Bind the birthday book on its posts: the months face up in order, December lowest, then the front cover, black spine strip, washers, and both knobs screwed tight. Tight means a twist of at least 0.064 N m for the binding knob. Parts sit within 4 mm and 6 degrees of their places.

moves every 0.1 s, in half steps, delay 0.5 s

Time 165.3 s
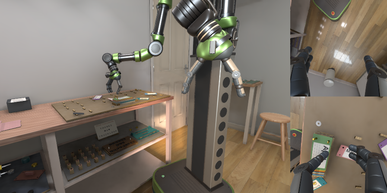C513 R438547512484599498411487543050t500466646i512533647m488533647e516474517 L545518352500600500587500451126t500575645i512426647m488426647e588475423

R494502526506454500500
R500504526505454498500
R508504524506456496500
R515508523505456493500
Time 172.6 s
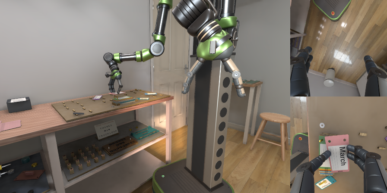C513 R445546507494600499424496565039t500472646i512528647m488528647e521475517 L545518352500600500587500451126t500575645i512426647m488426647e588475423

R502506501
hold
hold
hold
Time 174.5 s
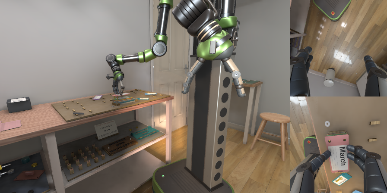C513 R450548503500600500436500577039t500472646i512528647m488528647e523475516 L545518352500600500587500451126t500575645i512426647m488426647e588475423

R502520501
R502514501
Rt500501499i500499499m500499499
R502502501t500496500i500503500m500503500
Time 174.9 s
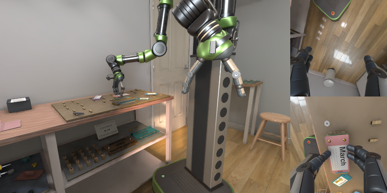C513 R450550504500600500436500577039t500472646i512528647m488528647e523475516 L545518352500600500587500451126t500575645i512426647m488426647e588475423

Rt500493500i500507500m500507500
Rt500493500
hold
hold
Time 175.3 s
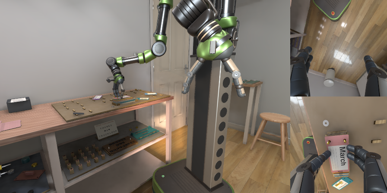C513 R450554504500600500436500577039t500472646i512528647m488528647e522475516 L545518352500600500587500451126t500575645i512426647m488426647e588475423

Rt500499500
hold
hold
hold
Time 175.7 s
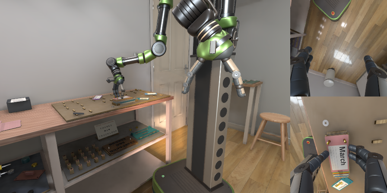C513 R450554504500600500436500577050t500466645i512533647m488533647e522475516 L545518352500600500587500451126t500575645i512426647m488426647e588475423

R502498501
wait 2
R502478501t500502500i500498500m500498500
R499458504500502500500t500504500i500497500m500497500
R480452518502512501500t500502500i500498500m500498500
R456460536502526501500
R435474552504536500500t500499500
R425488561504540500500
R421496564504542500500
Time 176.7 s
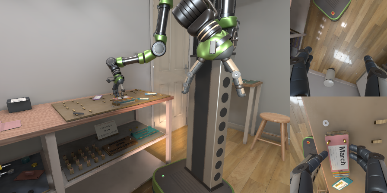C513 R450552504500600500436500577052t500465645i512534647m488534647e523475516 L545518352500600500587500451126t500575645i512426647m488426647e588475423

R420498565504542501500
R423498564506542502500
R430496558505542504500
R452498539503558503500
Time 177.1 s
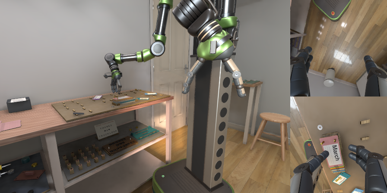C513 R442546510500600501448499586049t500466645i512533647m488533647e516474518 L545518352500600500587500451126t500575645i512426647m488426647e588475423

R477498519502576505500
R496498505500590504500
R503498499500596506500
R503496499500598506500 L504500500
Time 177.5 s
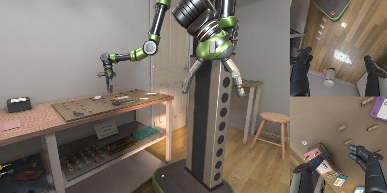C513 R428546521501600504471497596050t500466645i512533647m488533647e505471522 L545518352500600500587500451126t500575645i512426647m488426647e588475423

R503498499500598506500
R503498499500596506500
R497500503500592504500
R474498522502578505500
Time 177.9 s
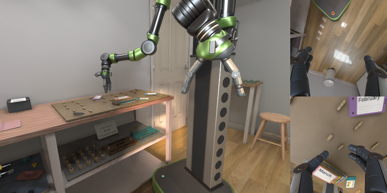C513 R424546525501600505516495599050t500466645i512533647m488533647e510472521 L545518352500600500587500451126t500575645i512426647m488426647e588475424

R446498543504562506500
R423498560505550504500
R413500569505548504500
R409500572505546504500
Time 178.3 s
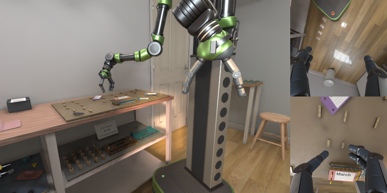C513 R424546525501600505568496573050t500466645i512533647m488533647e520475519 L545518352500600500587500451126t500575645i512426647m488426647e588475424

R412504571505546504500
R420520565505544504500
R434538553507542505500
R458548535505536504500
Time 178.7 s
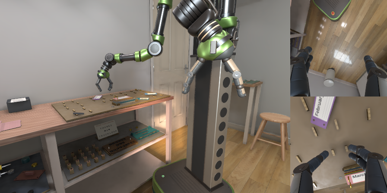C513 R416546531500600506589497545050t500466645i512533647m488533647e515474520 L545518352500600500587500451126t500575645i512426647m488426647e588475424

R478548517505526504500
R493536506503514503500
R500522500
hold
